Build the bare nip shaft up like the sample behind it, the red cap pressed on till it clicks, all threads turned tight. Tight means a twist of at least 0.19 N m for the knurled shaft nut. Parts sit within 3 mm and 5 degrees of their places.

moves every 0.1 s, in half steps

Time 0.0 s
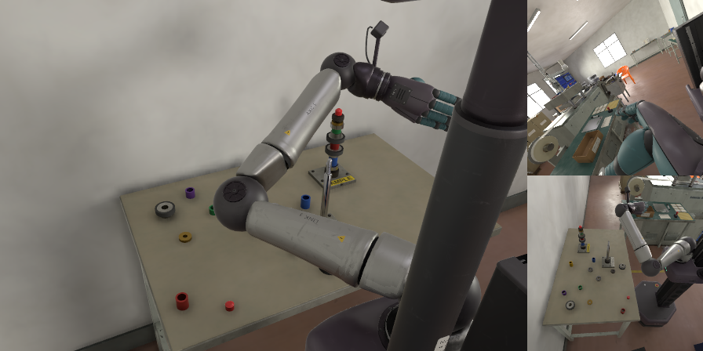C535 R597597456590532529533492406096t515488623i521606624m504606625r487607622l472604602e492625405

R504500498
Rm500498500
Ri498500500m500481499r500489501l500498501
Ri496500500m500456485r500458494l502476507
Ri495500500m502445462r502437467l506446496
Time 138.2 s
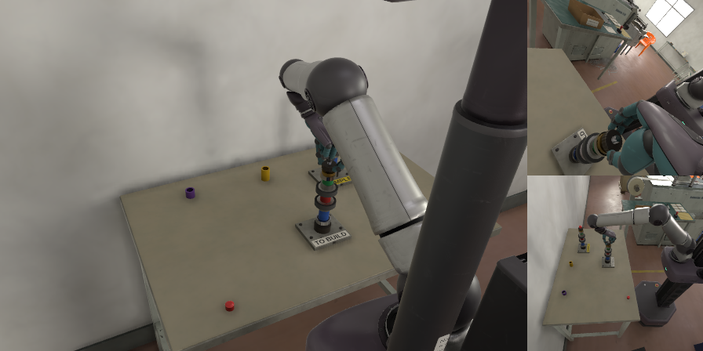C535 R544654486500600501575500434027t508526623i524567625m506569625r490543556l478542551e531575418

R497500493498540501500
R497500493498554501500t521539483
R500500496500556500500
R503500501498542501500i497480493m500484493
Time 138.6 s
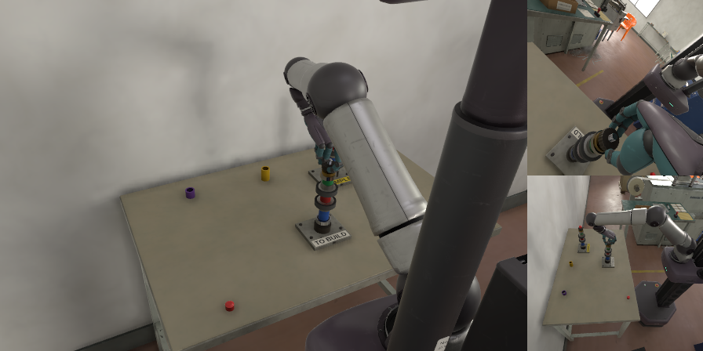C535 R542654484500600500556501417025t512527624i522569625m505564624r490543556l478542551e532578421

R505500502i498479493m500487494
hold
hold
R510500502499504498500t517536483i497477492m501489495
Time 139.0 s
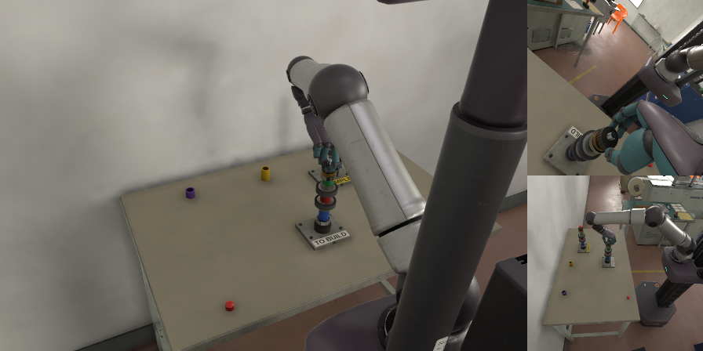C535 R542655484499600500550500413023t513528624i523570625m505563623r490543556l478542551e533579423

hold
hold
Rt515535485i498478493m500490496
Rt509517495i499489497m500495498
R513498505t500499500i501500500m499500500
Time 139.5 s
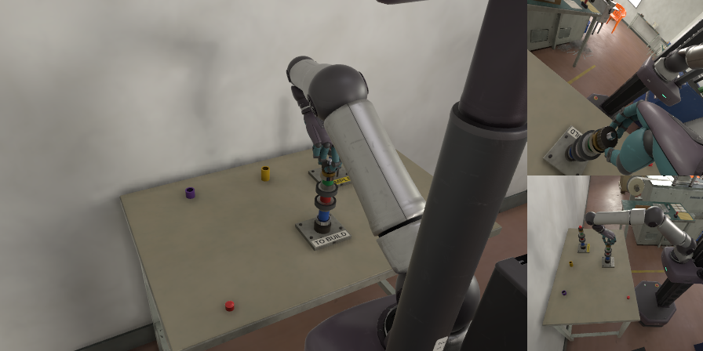C535 R542655484499600500549500413024t513528624i522570625m506563623r490543556l478542551e533579423

Rt500498500i500502500m500502500
R512498503t501496500i500504500m500504500
R510484502t503491500i500508500m501509501r500498502l500499502
R507470501t504492500m502510501r500499503l501498503e510490498
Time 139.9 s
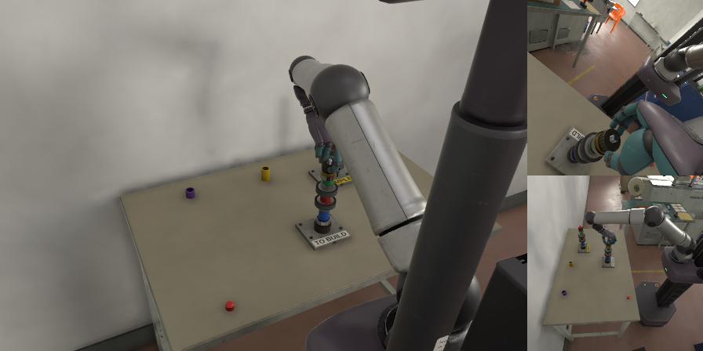C535 R544654485500600500548500412036t512521624i523575625m505569624r490543556l478542552e534580423

R499460498500498500500t504494500i501501500m502509501r500498507l501497504
R498462496t502499500i501497500m501503500r500500504l501499504
Rt500501500r500500502l500500504
R501486497m499498500r500500502
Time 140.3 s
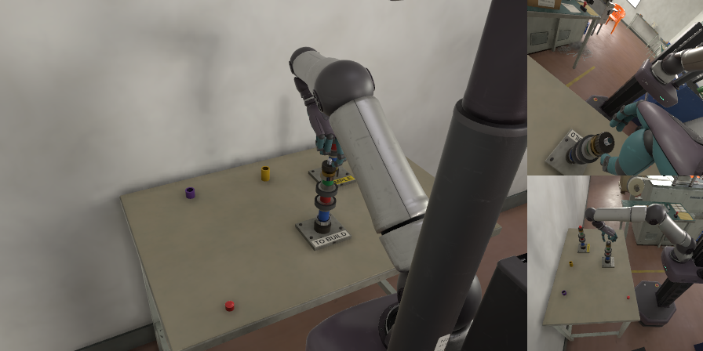C535 R544649485500600500549500413044t515517624i524576625m507576625r490542562l479539557e535577422

Rt500501501l500500502
Rr500500502
Rr500500502l501500501
Rt500501500
R497500493500494500500t500505499i500498500m500499500r500499502
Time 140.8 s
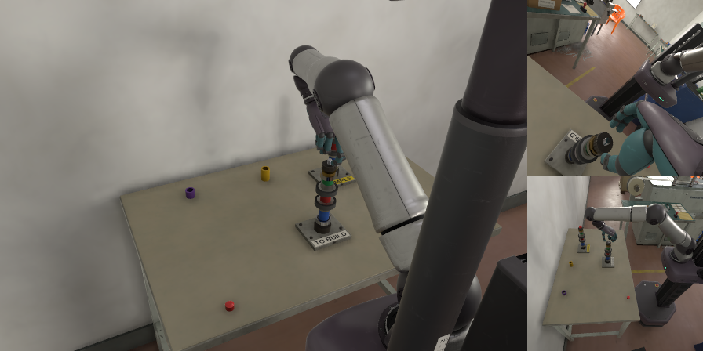C535 R543648485500600500549500413042t515518625i524575625m506575625r490541565l479539559e535577422

R485502483500484500500t501517497i499492499m500493499r500499499l500500499
R466504465500468500500t500506499i500497500m500498500r500499500l500499500
R445508446500450500500t501517496i499491498m500491498r500500498l500500498
R428514430500434500500t499493502i501502501m500501501r500500501l500500501
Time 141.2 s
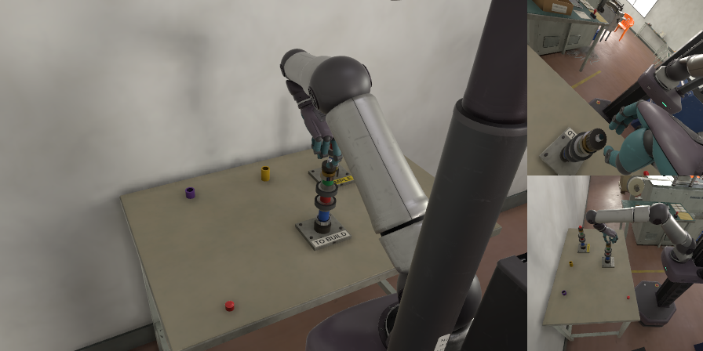C535 R539649481500600500561500421024t516530623i523569625m506570624r490540565l479539559e532573417

R420518422500426500500
R421524420500422500500t499489502
R424530420500422500500i500501500
R427536421500422500500
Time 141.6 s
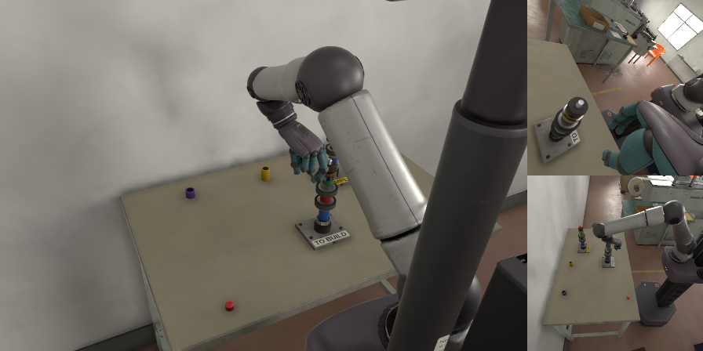C535 R528652470500600500585500447034t515523625i524572626m506571625r490540566l478539560e526565403

R428544425500422500500
R434552427500422500500
R438562427500420500500
R443568429500420500500e491484451
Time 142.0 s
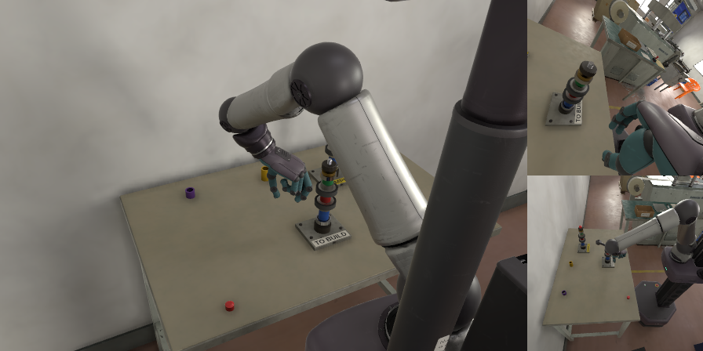C535 R516659459500600500599500488034t515522624i524572625m506571625r490540566l479539560e523560392

R445576428500420500500
R446578430500422500500
R445578428500422500500
R444576427501422502500
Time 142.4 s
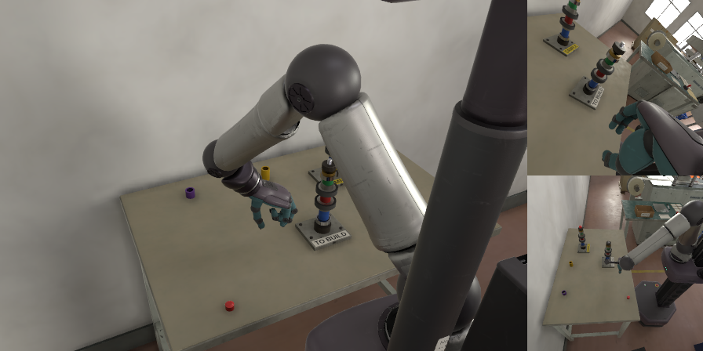C535 R506673446501600500593499536034t515522624i524572625m506572625r490540566l479539560e520559385

R443574425499422503500
R443574425498422501500
R442572426500422500500
R441572424500422500500
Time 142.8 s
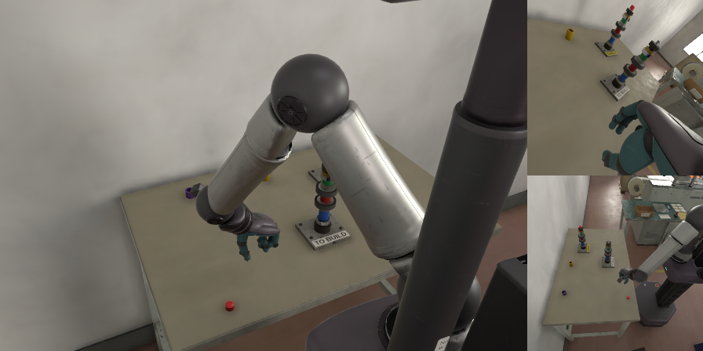C535 R496685435501600500569500572034t515522624i524572625m506572625r490540566l479539560e515560379

R441570424501422502500
R444566427498426501500e457526454
R451558432498432501500e459528453
R459548444500446500500e463526458
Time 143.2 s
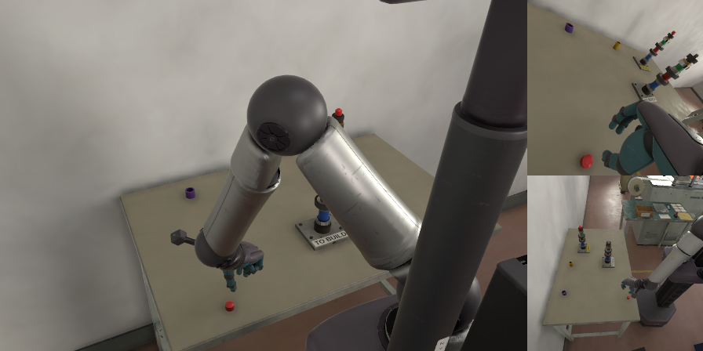C535 R487696423501600500534500594034t515522624i524572625m506572625r490540566l479539560e508565371

R472534458501460502500
R483522473501476502500
hold
R497502495500494500500
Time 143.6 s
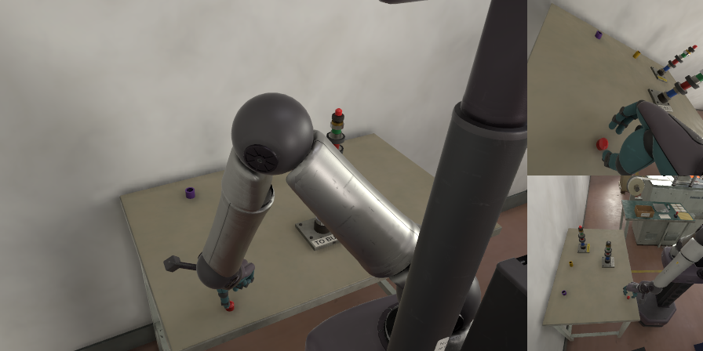C535 R483701418500600500517500599034t515522624i524572625m506572625r490540566l479539560e504567366

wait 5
R503498501
hold
hold
R503508501t500503500i500498500m500499500
